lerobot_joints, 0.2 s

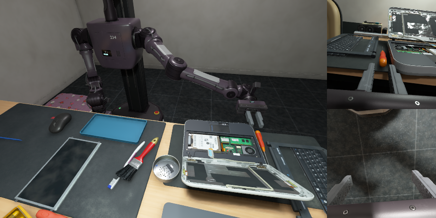R joints 14 -7 -37 91 11 -106 28, 442 32 549, 0 0 -100, 0 100 0, 110. L joints 72 38 113 52 -11 -89 83, 493 784 767, 100 6 -7, 6 -100 0, 25. Torso joints 461. Camera 1023 550 1227, -75 -20 -63, -23 97 -4
{"right_j1.pos": 14.0, "right_j2.pos": -7.1, "right_j3.pos": -37.2, "right_j4.pos": 90.9, "right_j5.pos": 10.5, "right_j6.pos": -106.4, "right_j7.pos": 27.6, "right_grip.pos": 100, "left_j1.pos": 72.2, "left_j2.pos": 37.7, "left_j3.pos": 113.2, "left_j4.pos": 52.1, "left_j5.pos": -10.7, "left_j6.pos": -88.5, "left_j7.pos": 82.9, "left_grip.pos": 23, "t1.pos": 460.9}

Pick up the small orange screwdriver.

{"right_j1.pos": 14.0, "right_j2.pos": -7.1, "right_j3.pos": -37.2, "right_j4.pos": 90.8, "right_j5.pos": 10.5, "right_j6.pos": -106.4, "right_j7.pos": 27.6, "right_grip.pos": 100, "left_j1.pos": 71.9, "left_j2.pos": 37.8, "left_j3.pos": 113.2, "left_j4.pos": 50.9, "left_j5.pos": -10.5, "left_j6.pos": -87.4, "left_j7.pos": 82.7, "left_grip.pos": 23, "t1.pos": 460.9}
